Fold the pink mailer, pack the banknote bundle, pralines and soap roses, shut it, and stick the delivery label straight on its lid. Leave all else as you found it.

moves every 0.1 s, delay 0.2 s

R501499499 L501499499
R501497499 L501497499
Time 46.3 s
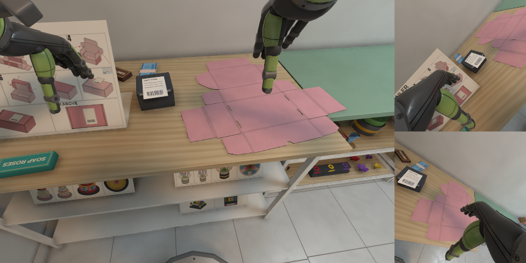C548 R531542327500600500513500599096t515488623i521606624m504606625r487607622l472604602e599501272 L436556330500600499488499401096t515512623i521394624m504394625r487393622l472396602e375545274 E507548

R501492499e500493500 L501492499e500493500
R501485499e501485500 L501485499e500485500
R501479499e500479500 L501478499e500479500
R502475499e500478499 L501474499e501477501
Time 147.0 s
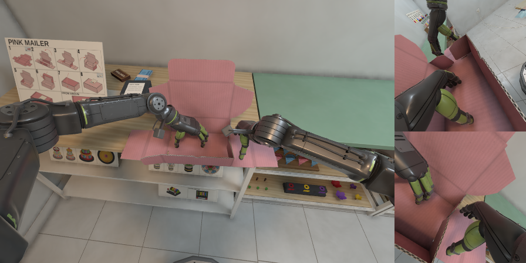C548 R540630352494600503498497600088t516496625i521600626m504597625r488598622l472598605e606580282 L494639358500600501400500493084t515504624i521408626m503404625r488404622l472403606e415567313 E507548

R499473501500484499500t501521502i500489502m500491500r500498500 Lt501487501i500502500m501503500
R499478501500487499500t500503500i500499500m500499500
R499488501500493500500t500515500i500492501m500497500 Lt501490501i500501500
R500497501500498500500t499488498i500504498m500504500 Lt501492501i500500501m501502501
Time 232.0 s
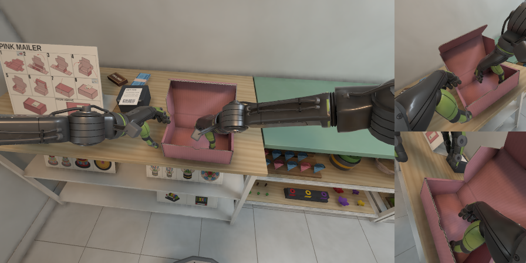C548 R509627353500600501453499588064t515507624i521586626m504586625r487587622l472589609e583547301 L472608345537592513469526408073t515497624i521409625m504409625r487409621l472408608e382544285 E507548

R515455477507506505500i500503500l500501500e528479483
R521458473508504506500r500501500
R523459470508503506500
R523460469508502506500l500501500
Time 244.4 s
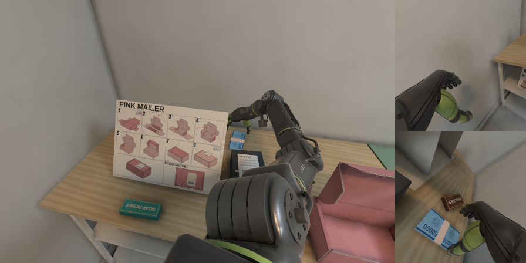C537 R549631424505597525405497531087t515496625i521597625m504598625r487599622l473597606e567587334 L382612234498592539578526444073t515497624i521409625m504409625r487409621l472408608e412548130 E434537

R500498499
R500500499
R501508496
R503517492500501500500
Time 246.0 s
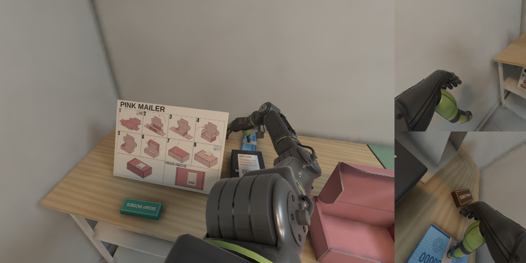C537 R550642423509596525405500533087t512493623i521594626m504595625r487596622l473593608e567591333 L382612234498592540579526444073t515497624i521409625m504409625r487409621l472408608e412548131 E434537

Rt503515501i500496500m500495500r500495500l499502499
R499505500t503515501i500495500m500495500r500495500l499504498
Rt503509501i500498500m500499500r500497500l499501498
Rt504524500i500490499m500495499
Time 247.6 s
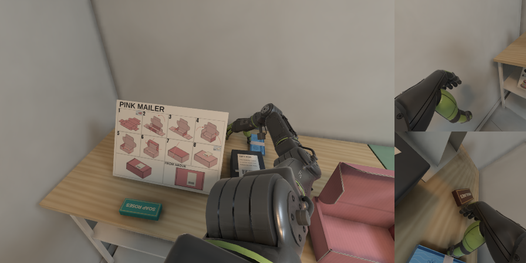C537 R551643422506597525405497532090t515493623i521598625m504597625r487598622l473595607e566592331 L382612234498592539579526444073t515497624i521409625m504409625r487409621l472408608e412548130 E434537

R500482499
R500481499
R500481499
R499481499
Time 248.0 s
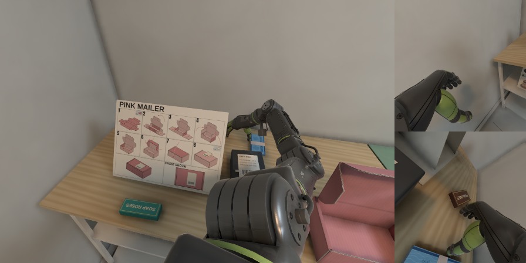C537 R551638422506597525405497532088t515495624i521598625m504598625r487598622l472598606e567590331 L382612234498592539578526444073t515497624i521409625m504409625r487409621l472408608e412548130 E434537

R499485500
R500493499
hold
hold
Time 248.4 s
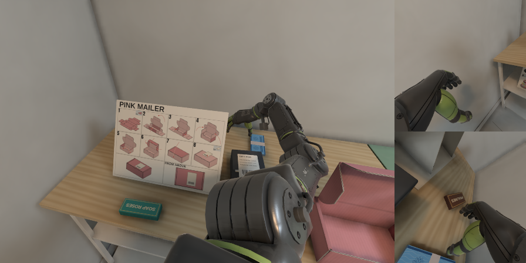C537 R551631422506597525405497532088t515495624i521598625m504598625r487598622l472598606e569588331 L382612234498592539579526444073t515497624i521409625m504409625r487409621l472408608e412548130 E434537

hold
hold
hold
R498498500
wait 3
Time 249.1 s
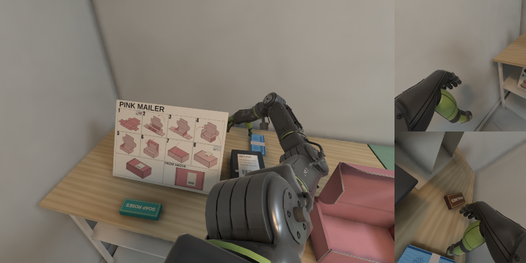C537 R551631422506597525405497532088t515495624i521598625m504598625r487598622l472598606e569588331 L382612234498592539578526444073t515497624i521409625m504409625r487409621l472408608e411548130 E434537

R512499495500499500500
R525499491500497500500
R536500487500495500500
R541499486500495500500
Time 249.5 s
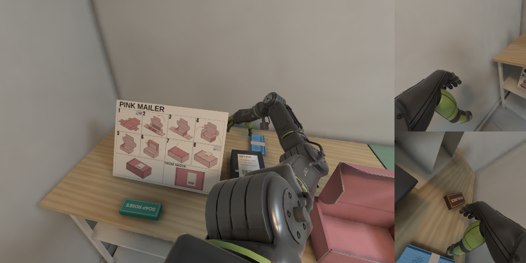C537 R552631421506597525405497532088t515495624i521598625m504598625r487598622l472598606e570588331 L382612234498592539579526444073t515497624i521409625m504409625r487409621l472408608e412548130 E434537

R539499487500496500500
R529499490500496500500
R515499494
R504498498
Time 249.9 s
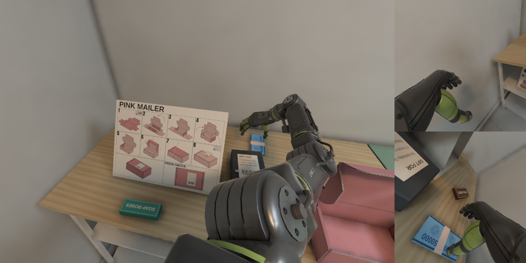C537 R569631416503597526403497525088t515495624i521598625m504598625r487598622l472598606e572585330 L382612234498592539578526444073t515497624i521409625m504409625r487409621l472408608e411548130 E434537

R500498499500500499500
hold
hold
R500509500
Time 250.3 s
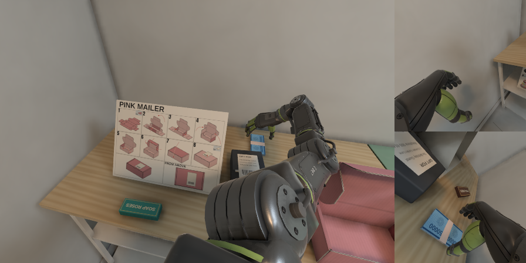C537 R573631414503597526403497523088t515495624i521598625m504598625r487598622l472598606e573583330 L382612234498592539578526444073t515497624i521409625m504409625r487409621l472408608e411548130 E434537

R501519500
R501521500
R500518500
R499517500
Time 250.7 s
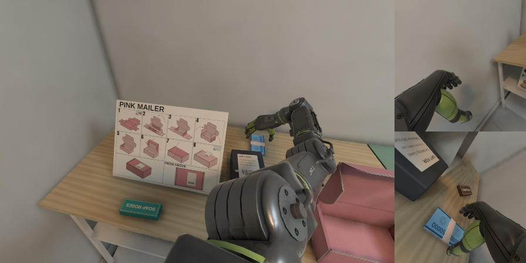C537 R573636415503597526403497523088t515495624i521598625m504598625r487598622l472598606e571584331 L382612234498592539579526444073t515497624i521409625m504409625r487409621l472408608e411548130 E434537

R499515499
R500508499
R500503499
R500502499500501500500t500502500
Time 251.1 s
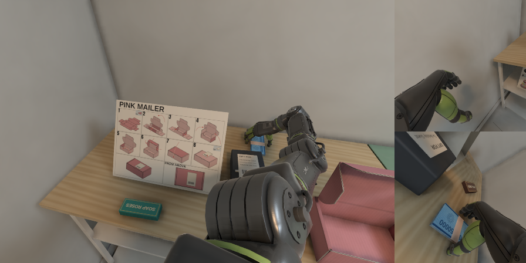C537 R573644415503597526403497523088t515495624i521598625m504598625r487598622l472598606e568586333 L382612234498592539578526444073t515497624i521409625m504409625r487409621l472408608e411548130 E434537

Rt501502500
R501502499
Ri499499500
Rt501503501
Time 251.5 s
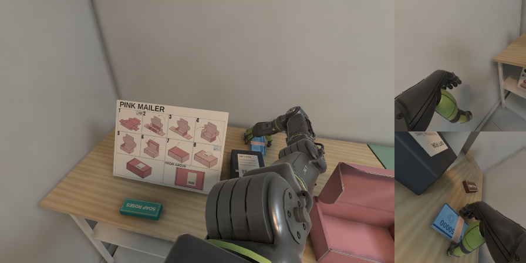C537 R573644415504597526403498524089t514494624i521598625m504598625r487598622l472598606e569586333 L382612234498592539578526444073t515497624i521409625m504409625r487409621l472408608e412548130 E434537

Rt501509501i500494500m500493500r500495500l500495502
R500500499t501514500i500488500m500487500r500489500l500490504
R500499499i500487500m500488500r500489500
Rt501513500i500487500m500489500r500489500l500491502
Rt501506500i500494500m500495500r500496500
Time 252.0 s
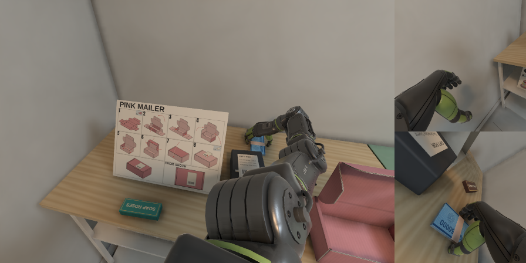C537 R573644415505597526403498524073t514502624i521591625m504589625r487590622l472592608e569586333 L382612234498592539578526444073t515497624i521409625m504409625r487409621l472408608e411548130 E434537

Rt501506500i500495500m499500500r500495500
Rt502511500i500496500m500498500r500495500l500496499
Rt503529497i500487499m500493499
Rt504545490i500478497m500487498
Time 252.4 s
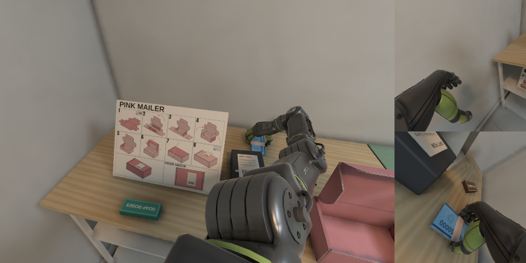C537 R573643415504596526403498524063t514507624i520584625m504584625r487583622l472584610e569586333 L382612234498592539578526444073t515497624i521409625m504409625r487409621l472408608e411548130 E434537

Rt505548487i500475496m500486497
Ri500473495m500484497r500498500l500498500
R499499499t505543489i500475496
R498489499t504537491i499478497m501486497
R494477501t503530494i499482498m501489498
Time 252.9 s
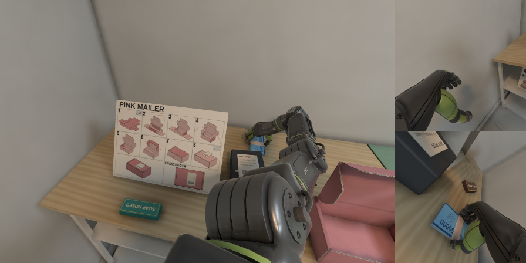C537 R573643415504596526403498524059t514511624i521584625m504584625r487578622l472580609e569586333 L382612234498592539578526444073t515497624i521409625m504409625r487409621l472408608e411548130 E434537

R480471506t502521497i499486499m500493500
R467471511t501515499i499489499m500495500
R459472515t501510499i499491499m500497500
R456472516t501508500i499492500
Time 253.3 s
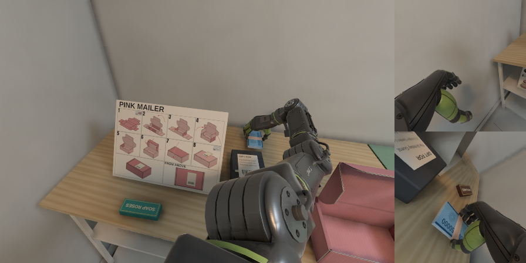C537 R568635417504597526403498524058t515511624i521585625m504582625r488577622l473579609e570585331 L382612234498592539578526444073t515497624i521409625m504409625r487409621l472408608e411548130 E434537

R457469515t501511500i499490500
R461465512500501501500t501518498i499486499m501496499
R466458507500502501500t501529495i499481498m501493499
R472453503500503500500t502539490i499476496m501490498
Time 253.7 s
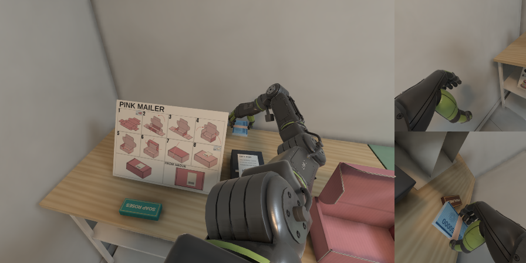C537 R550622424504597526403498524059t515510625i521585626m504581625r488577622l473579609e568583335 L382612234498592539579526444073t515497624i521409625m504409625r487409621l472408608e412548130 E434537

R476450501500504500500t502538491
R478449500500504500500t502535492r500499500l500499500
R478449500500504500500t502530494i499479498
R478450500500504500500t502525496i499482498m500492499e489484512
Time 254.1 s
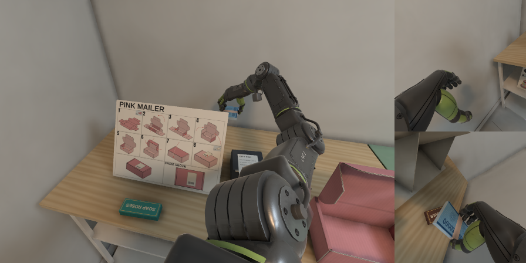C537 R538602426505597525404498529057t514512624i521585625m504582625r488577622l473579609e567577339 L382612234498592539578526444073t515497624i521409625m504409625r487409621l472408608e412548130 E434537

R478450499500504501500t501519497i499485499m500493499
R477450498501505501500t501515498i499487499m500494499
R474453492500506500500t501513499i499489499m501495499
R471457484500507499500t501514499i499487499
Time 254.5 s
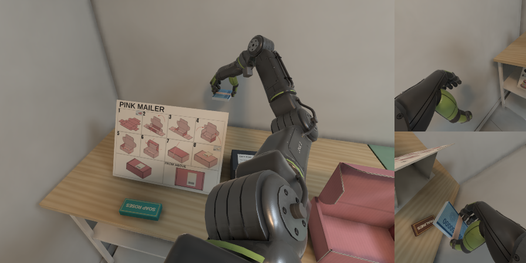C537 R528581426506597525406497535058t514511624i521585626m504582625r488576622l473578609e563569343 L382612234498592539579526444073t515497624i521409625m504409625r487409621l472408608e412548130 E434537

R468465475500508500500t501521498i499484499m501494499
R466473467500509500500t502526496i499482498m500493499
R466479463500510500500t502528495e498501501
R466482461500510500500t502528495i499481498e495500503
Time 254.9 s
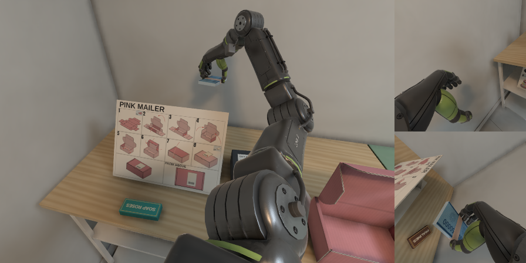C537 R515565419509597524411497546058t514510624i521584626m504581625r488576622l473578609e560564346 L382612234498592539579526444073t515497624i521409625m504409625r487409621l472408608e412548130 E434537

R466484460499510501500
R465484460499510501500t501526496i500482498
R466484460499510500500t501524497
R467484461499510500500
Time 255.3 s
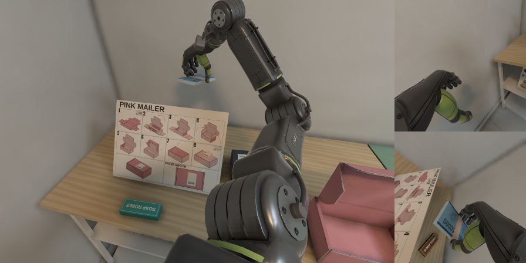C537 R500557402513596523419497559058t514511624i520585626m504582625r488576622l473578609e558563347 L382612234498592539579526444073t515497624i521409625m504409625r487409621l472408608e412548130 E434537

R471486467500509500500t501522497i499484498
R478489475500506500500t502521497m500494499
R488494485499503500500t502522497
hold
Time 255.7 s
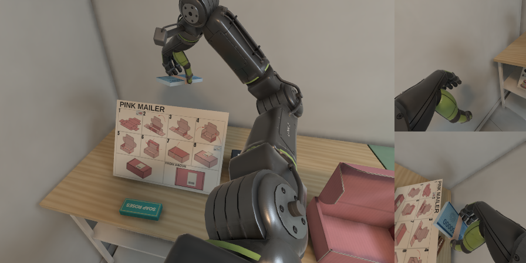C537 R487551387517596521428497569058t514510624i521584625m504581625r488576622l473578609e553556351 L382612234498592539579526444073t515497624i521409625m504409625r487409621l472408608e412548130 E434537

hold
hold
hold
hold
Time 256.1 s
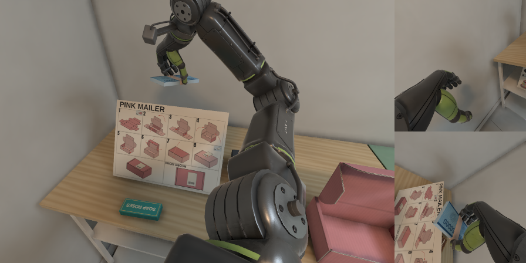C537 R485551385517597520429498571058t514510624i521585625m504581625r488576622l473578609e550554352 L382612234498592539579526444073t515497624i521409625m504409625r487409621l472408608e412548130 E434537

R501498498
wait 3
B499500498
B495501490
B490501480
B485502469
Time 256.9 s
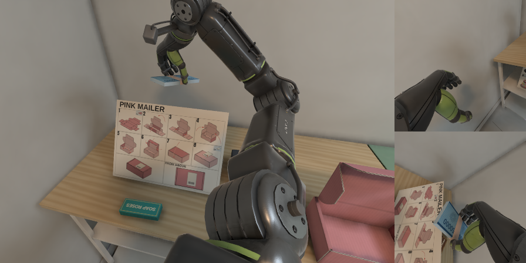C537 R485551385517597520429498571058t514510624i521585625m504581625r488576622l473578609e551554352 L382612234498592539579526444073t515497624i521409625m504409625r487409621l472408608e412548130 E434537

B480503459
B476504450
B472504442
B469505435
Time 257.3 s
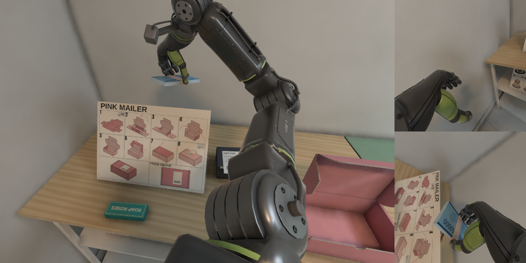C537 R486551385517597520429498571058t514510624i521585625m504581625r488576622l473578609e552554351 L383612234498592539579526444073t515497624i521409625m504409625r487409621l472408608e413548129 E434537

B466506429
B465507425
B463507422
B462507421
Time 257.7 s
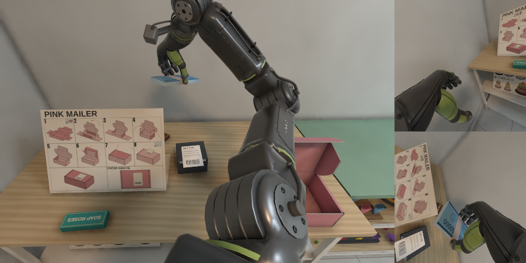C537 R486551385517597520429498571058t514510624i521585625m504581625r488576622l473578609e551554351 L382612234498592539578526444073t515497624i521409625m504409625r487409621l472408608e412548129 E434537

B462507421
B463507423
B464506426
B467506430
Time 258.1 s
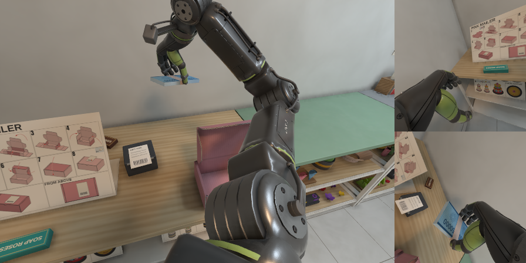C537 R485551385517597520429498571058t514510624i521585625m504581625r488576622l473578609e550554352 L382612234498592539578526444073t515497624i521409625m504409625r487409621l472408608e412548130 E434537

B470505436
B473505443
B476504451
B481503460
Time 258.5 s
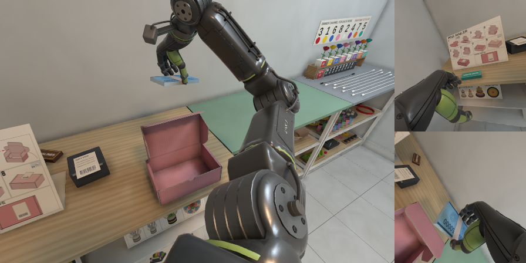C537 R485551385516597520429498571058t514510624i521585625m504581625r488576622l473578609e550554352 L382612234498592539578526444073t515497624i521409625m504409625r487409621l472408608e411548130 E434537

B486502470
R498499500 B490501480
B495500491
hold
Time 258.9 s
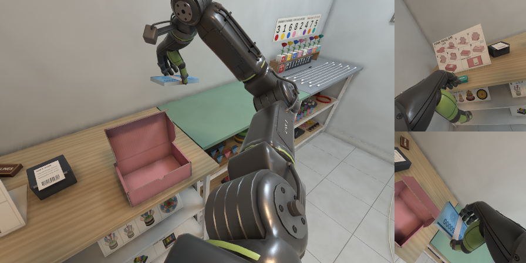C537 R485551385516597520429497570058t514510624i521585625m504581625r488576622l473578609e550554352 L382612234498592539578526444073t515497624i521409625m504409625r487409621l472408608e411548130 E434537

hold
hold
hold
hold
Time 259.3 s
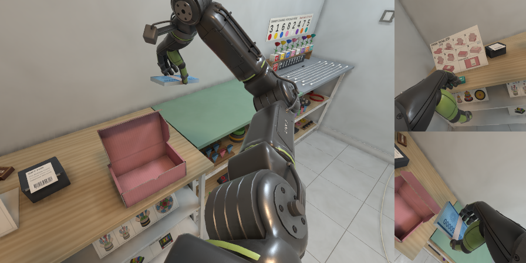C537 R485551385517597520429498571058t514510624i521585625m504581625r488576622l473578609e550554352 L382612234498592539579526444073t515497624i521409625m504409625r487409621l472408608e412548130 E434537

R502509494
R503522489499501499500
R504534485498502498500
R504540483498502498500
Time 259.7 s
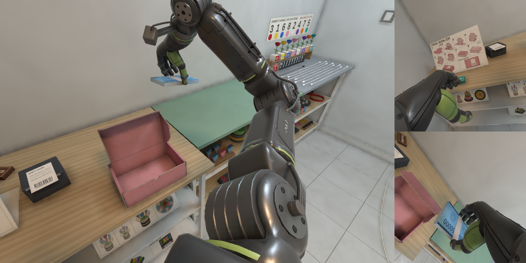C537 R485552384517597520429498570058t514510624i521585625m504581625r488576622l473578609e551555352 L382612234498592539579526444073t515497624i521409625m504409625r487409621l472408608e412548130 E434537

R505543482498501499500
R505544481497501499500
R502544481497501498500e516513489
R497543482498501498500e511510492
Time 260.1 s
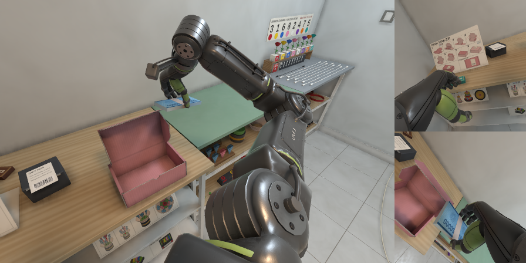C537 R487570378520597517431501572058t514510624i521585625m504581625r488576622l473578609e559561347 L382612234498592539579526444073t515497624i521409625m504409625r487409621l472408608e412548130 E434537

R488541484498501500500e503504497
R480540486497501501500
R475539487497500501500
R473538488497500501500
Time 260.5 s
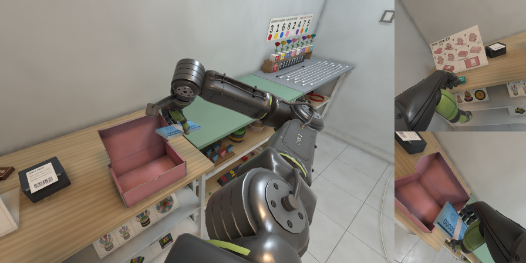C537 R485589370522597513432505573058t514510624i521585625m504581625r488576622l473578609e564565344 L382612234498592539579526444073t515497624i521409625m504409625r487409621l472408608e412548130 E434537

R471536490498499502500
R468534493500498502500
R465529499503497502500
R463523505506495503500
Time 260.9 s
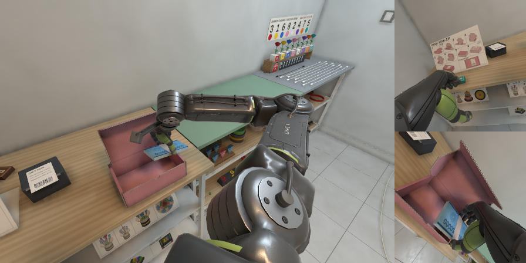C537 R474606365521597509432507573058t514510624i521585625m504581625r488576622l473578609e558560348 L382612234498592539579526444073t515497624i521409625m504409625r487409621l472408608e412548130 E434537

R466516507507495503500
R474510506507496502500
R486504503
hold
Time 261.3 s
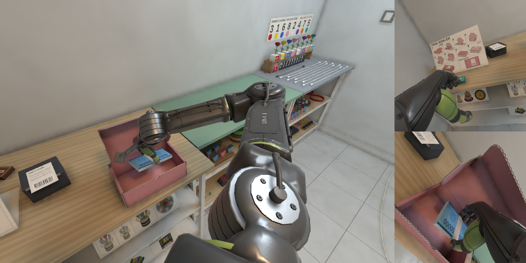C537 R459618367517597517427501569058t514510624i521585625m504581625r488576622l473578609e543555355 L382612234498592539579526444073t515497624i521409625m504409625r487409621l472408608e412548130 E434537

hold
hold
hold
hold
